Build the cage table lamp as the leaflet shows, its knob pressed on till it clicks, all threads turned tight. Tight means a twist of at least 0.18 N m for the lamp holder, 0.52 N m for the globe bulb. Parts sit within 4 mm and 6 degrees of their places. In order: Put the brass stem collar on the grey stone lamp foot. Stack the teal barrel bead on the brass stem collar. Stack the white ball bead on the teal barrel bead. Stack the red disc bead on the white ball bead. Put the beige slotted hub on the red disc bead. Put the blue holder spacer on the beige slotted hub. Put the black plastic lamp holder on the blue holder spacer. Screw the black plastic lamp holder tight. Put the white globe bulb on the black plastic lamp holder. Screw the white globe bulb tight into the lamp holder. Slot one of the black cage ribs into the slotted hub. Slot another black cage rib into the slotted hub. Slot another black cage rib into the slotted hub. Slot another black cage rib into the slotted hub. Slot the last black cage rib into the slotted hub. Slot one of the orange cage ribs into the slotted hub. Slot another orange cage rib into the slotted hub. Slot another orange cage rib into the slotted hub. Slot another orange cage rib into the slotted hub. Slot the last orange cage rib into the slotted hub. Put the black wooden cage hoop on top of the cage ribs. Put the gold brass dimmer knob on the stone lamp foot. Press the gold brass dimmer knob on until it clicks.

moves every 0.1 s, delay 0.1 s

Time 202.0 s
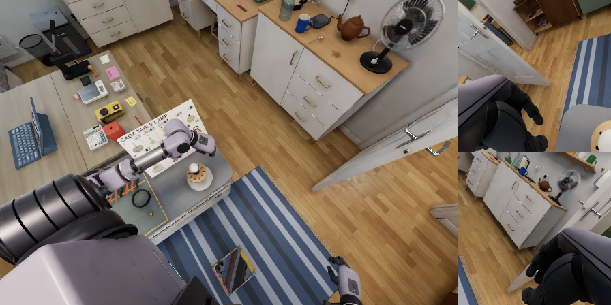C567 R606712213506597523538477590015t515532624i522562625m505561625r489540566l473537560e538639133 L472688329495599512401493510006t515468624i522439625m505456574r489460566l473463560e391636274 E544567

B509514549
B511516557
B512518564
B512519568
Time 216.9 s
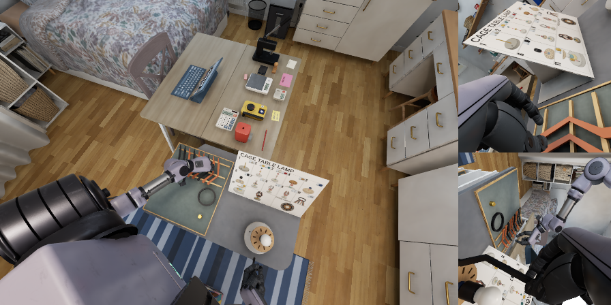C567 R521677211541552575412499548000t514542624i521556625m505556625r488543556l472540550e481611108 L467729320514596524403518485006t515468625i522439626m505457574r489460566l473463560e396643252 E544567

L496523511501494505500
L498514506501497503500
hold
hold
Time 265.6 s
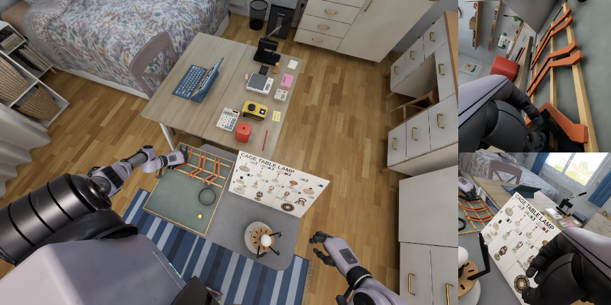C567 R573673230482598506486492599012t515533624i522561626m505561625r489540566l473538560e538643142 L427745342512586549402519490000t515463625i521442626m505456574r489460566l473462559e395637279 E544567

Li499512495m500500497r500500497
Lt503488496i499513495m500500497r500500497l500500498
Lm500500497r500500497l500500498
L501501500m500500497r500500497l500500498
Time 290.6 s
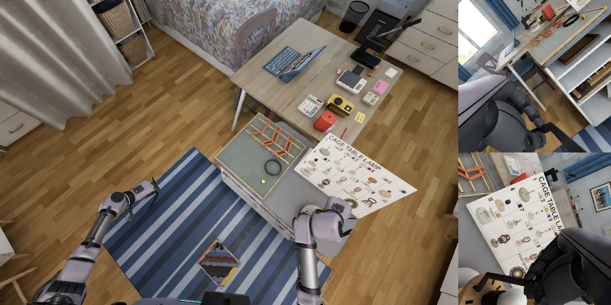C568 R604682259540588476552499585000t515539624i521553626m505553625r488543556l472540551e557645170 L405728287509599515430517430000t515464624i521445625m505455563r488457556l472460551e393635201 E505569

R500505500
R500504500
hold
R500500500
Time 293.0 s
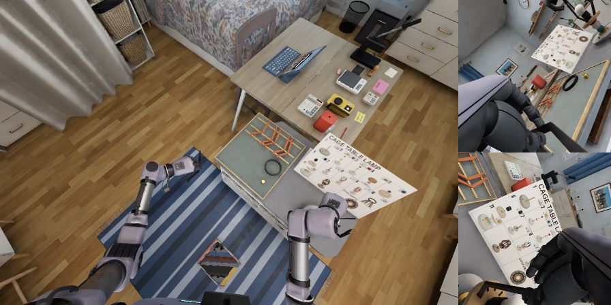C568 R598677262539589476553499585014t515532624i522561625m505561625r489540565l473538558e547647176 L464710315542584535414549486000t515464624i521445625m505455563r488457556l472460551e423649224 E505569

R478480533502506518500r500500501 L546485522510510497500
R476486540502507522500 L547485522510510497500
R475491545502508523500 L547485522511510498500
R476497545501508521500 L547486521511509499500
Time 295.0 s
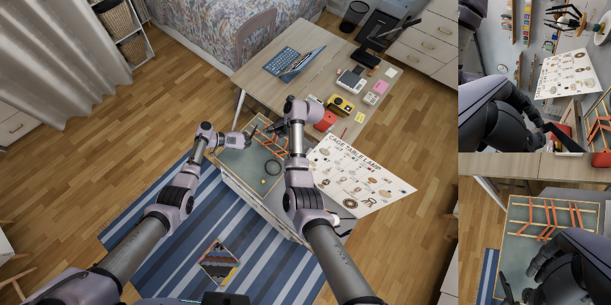C568 R545676350418557491550578537015t515532624i522562625m505562625r489540566l473538559e554627263 L524691342564561546424545547000t515464624i521445625m505455563r488457556l472460551e461633263 E505569

hold
R500501500
hold
R499501500
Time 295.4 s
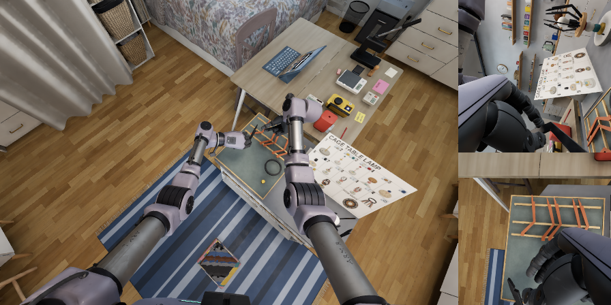C568 R543676352417555494549579535015t515532624i522562625m505562625r489540566l473538559e554625265 L524691341564561546424545546000t515464624i521445625m505455563r488457556l472460551e461633264 E505569

R493505499499500499500
R487508499499501498500
R484510500499501498500
R485511499
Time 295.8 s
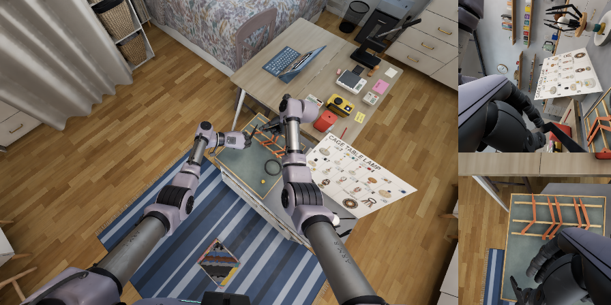C568 R540678352417556494551579535015t515532624i522562625m505562625r489540566l473538559e551625265 L524691341564561546424545547000t515464624i521445625m505455563r488457556l472460551e461633264 E505569

R486509499
R488508499
R490506499
R494505499t500501500m500498500
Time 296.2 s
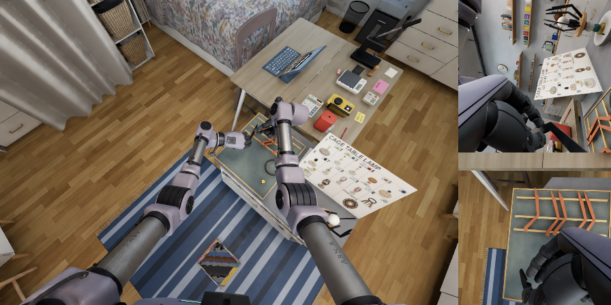C568 R534682352418556494551579534015t515532624i522562625m505562625r489540566l473538559e548625265 L524691341564561546424545546000t515464624i521445625m505455563r488457556l472460551e461633264 E505569

Rt500505500i500496500m500495500
hold
Rt500504500i500496500m500495500
Rt500504500i500496500m500495500
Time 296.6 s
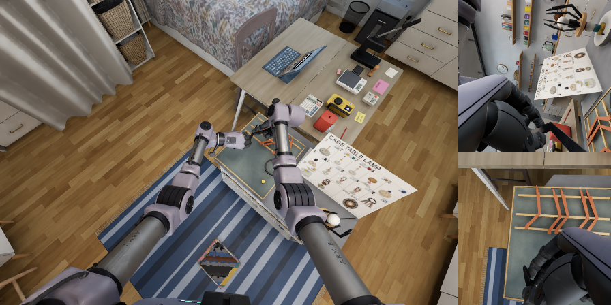C568 R533683351418557494551579534008t515535624i521559625m505558625r489540566l473538559e547626265 L524691341564561546424545547000t515464624i521445625m505455563r488457556l472460551e461633264 E505569

Rt500504500i500496500m500495500
Rt500502500i500496500m500499500
Rt500499500i500495500
Rt501506498i500498499m500496498
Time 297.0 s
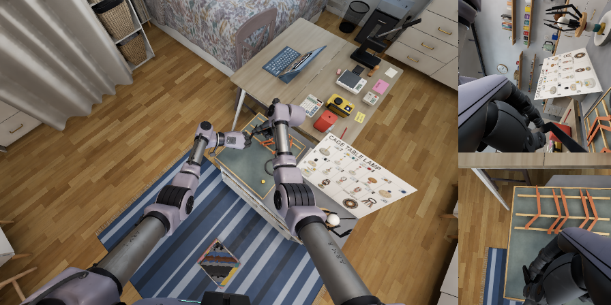C568 R533683351418557494551579534002t515537625i521555625m505555626r489540566l473538559e547626265 L524691341564561546424545547000t515464624i521445625m505455563r488457556l472460551e461633264 E505569

Rt502518494i500494497m500491496r500500498l500500499
Rt504528488i499490495m500487493r500500497l500500497
Rt504529487i499487495m500486493
Ri499487494m500486492r500500497
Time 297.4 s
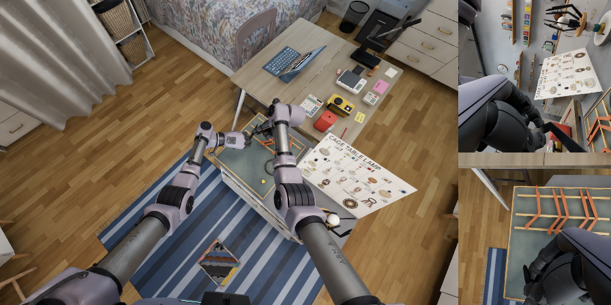C568 R533683351418557494551579534000t515539624i521554625m505554625r489540564l473538558e547626265 L524691341564561546424545547000t515464624i521445625m505455563r488457556l472460551e461633264 E505569

Ri499486494r500500497l500500498
R499500500l500500498
Ri499487494r500500497l500500498
Rl500501498
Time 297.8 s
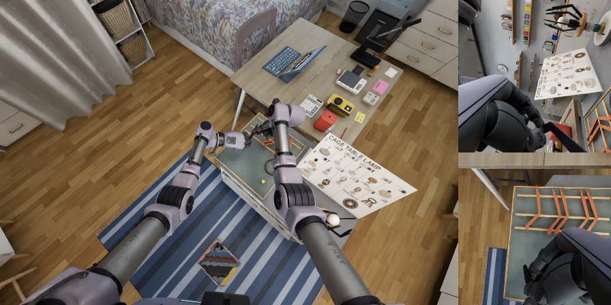C568 R533683351418557494552579534000t515540624i521554625m505553625r489540561l473538555e547626265 L524691341564561546424545547000t515464624i521445625m505455563r488457556l472460551e461633264 E505569

hold
Rr500501498l500501498
Lt502490497i499508497
Lt501497499i500503499
Rr500501498l500501499 Lt500501500i500499500
hold
Lt500501500i500499500
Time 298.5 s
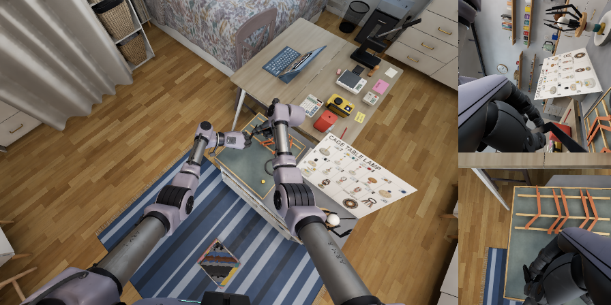C568 R533683351418557494552579534000t515540624i521554625m505553625r488541557l472539552e547626265 L524691341564561546424545547000t514465624i521444625m505455563r488457556l472460551e461633264 E505569

Li500499500
Lt500503500i500497500
Lt501505500i501496500
hold
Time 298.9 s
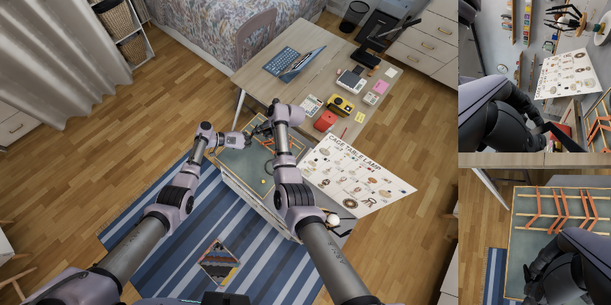C568 R533683351418557494551579534000t515540624i521554625m505553625r488542556l472540551e547626265 L524691341564561546424545546003t514466624i521442625m505455563r488457556l472460551e461633264 E505569

Lt500502500i500497500m500501503r500501503l500501502
Lm500502507r500501505l500501504
Lm500502507r500501505l500501504
Lm500501507r500501505l500501505
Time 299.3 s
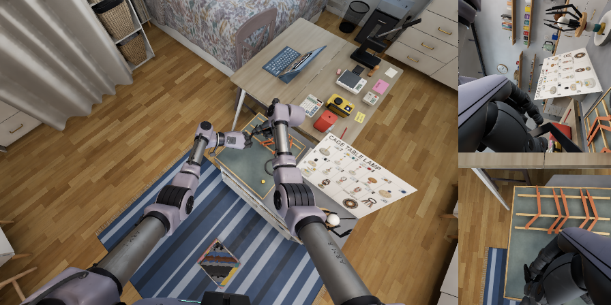C568 R533683351418557494551579534000t515540624i521554625m505553625r488542556l472540551e547626265 L524691341564561546424545547009t515470624i522438625m505456566r488458559l472460553e461633264 E505569

Lm500500505r500501505
L499499500t501500500r500501504l500501503
L496496497l500501502
L491493494
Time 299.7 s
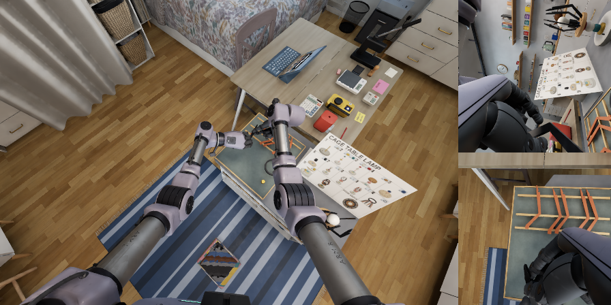C568 R533683351418557494551579534000t515540624i521554625m505553625r488542556l472540551e547626265 L524690341564561546424545547008t515470624i522437625m505457573r489459565l473461558e461633263 E505569

L489490492
R501500499500499500500 L489489492m500500501
R508499494502494500500 L491491493
R517498487505488500500 L493494495
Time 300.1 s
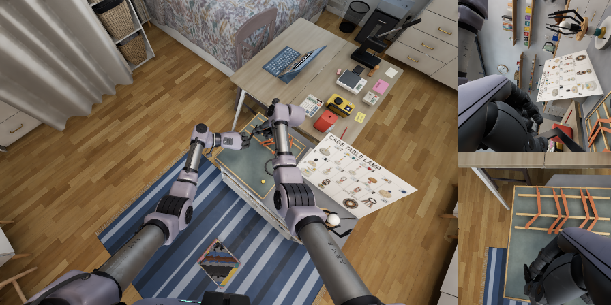C568 R533683351418557493551579534000t515540624i521554625m505553625r488542556l472540551e547626265 L520686338564562546424545546008t515470624i522437625m505457574r489460566l473462559e459639256 E505569

R527498479508481500500
R532497475509476501500
R535497472511474501500
R537496470512473501500
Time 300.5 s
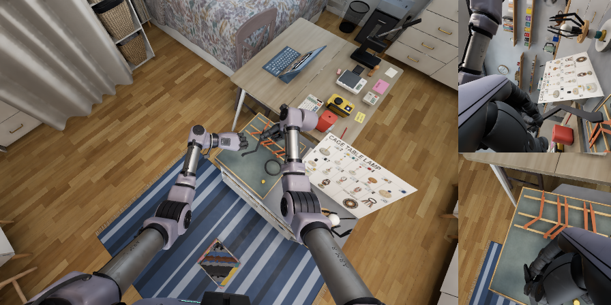C568 R543682343422558478540574554000t515540624i521554625m505553625r488542556l472540551e554631259 L518685337564561546424545546008t515470624i522437625m505457574r489460566l473462559e458640253 E505569

R537497468512472501500 L500500499
R537496469512473502500
R537496469512473502500
R538496468513473502500
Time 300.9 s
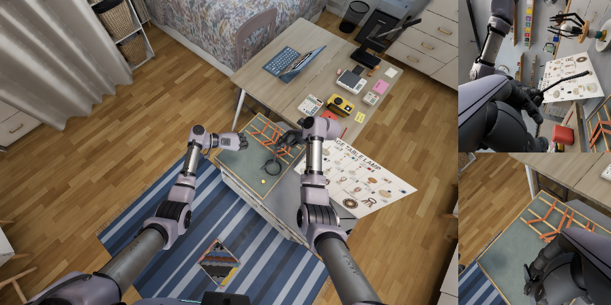C568 R559681329434563460512562578000t515540624i521554625m505553625r488542556l472540551e567637250 L518685337564561546424545547008t515470624i522437625m505457574r489460566l473462559e458640253 E505569

R537496468513473503500 L500500500
R537496467513473503500
R537495467513473503500
R536495468514474503500
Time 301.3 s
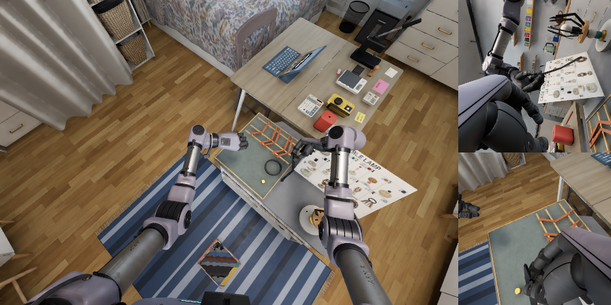C568 R576680314451571449476545586000t515540624i521554625m505553625r488542556l472540551e583638240 L518685337564561546424545547008t515470624i522437625m505457574r489460566l473462559e458640253 E505569

R537495466514473503500
R537496466513474503500
R537496466513474504500
R537496466513473504500
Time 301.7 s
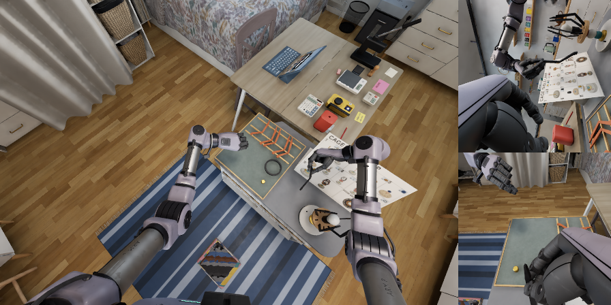C568 R592678300468580449442526577000t515540624i521554625m505553625r488542556l472540551e598634230 L518685337564561546424545547008t515470624i522437625m505457574r489460566l473462559e458640253 E505569

R536496466513473504500
R535495467513474505500
R533496470511476505500
R529497474509479504500
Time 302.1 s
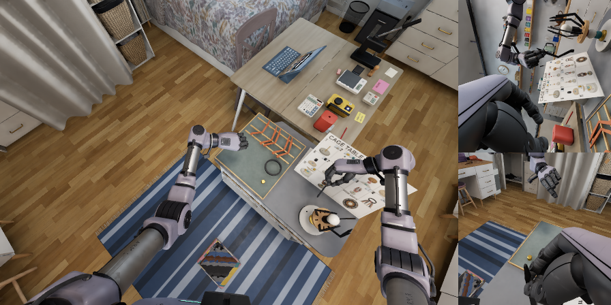C568 R609676285483588456414508551000t515540624i521554625m505553625r488542556l472540551e611627221 L518685337564561546424545547008t515470624i522437625m505457574r489460566l473462559e458640253 E505569

R521497480507483503500t503527488m500486493r500501500
R515498485505488502500
R508499493502494501500
R503500498
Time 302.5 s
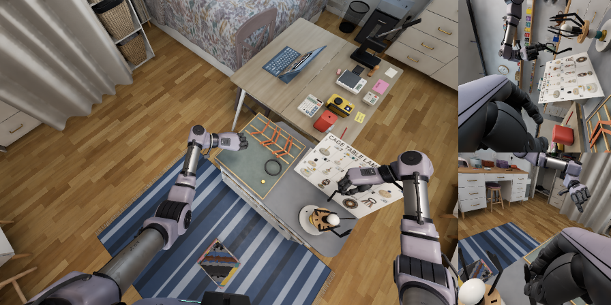C568 R619675276489592463404499528000t514540624i521554625m505553625r488543556l472540551e617623217 L518685337564561546424545547008t515470624i522437625m505457574r489460566l473462559e458640253 E505569

hold
R499500500
hold
R500500499
